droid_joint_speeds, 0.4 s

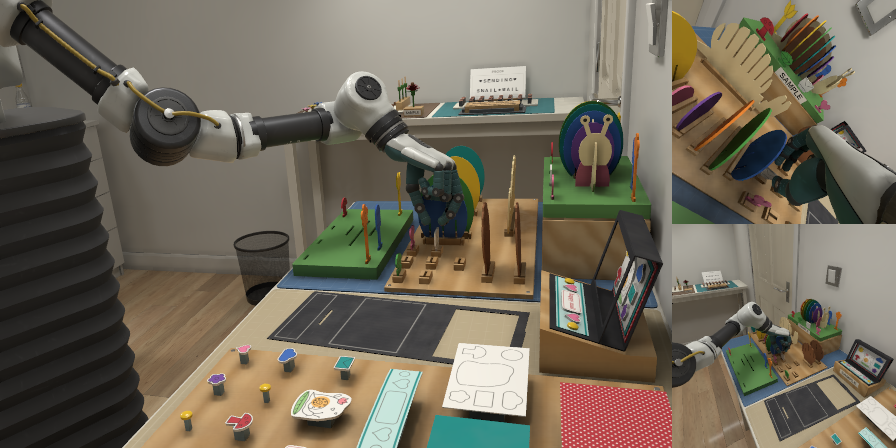R joints 26 32 59 -9 -69 48, 469 -619 64, -15 -15 -98, 49 -87 6, 13, tips 15 33 124, 24 61 126, 6 60 126, -10 40 66, -21 39 60. Torso joints 456. Base. Camera -284 -1228 383, 63 71 -31, 73 -68 -9

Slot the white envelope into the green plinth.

[0.03, -0.02, -0.14, 0.00, 0.10, 0.00, 0.87, 0.000, 0.000, 0.000, 0.000, 0.000, 0.000, 0.000, 0.000, 0.000, 0.000, 0.000, 0.000, 0.000, 0.000, 0.000, 0.000, 0.000, 0.000, 0.000]
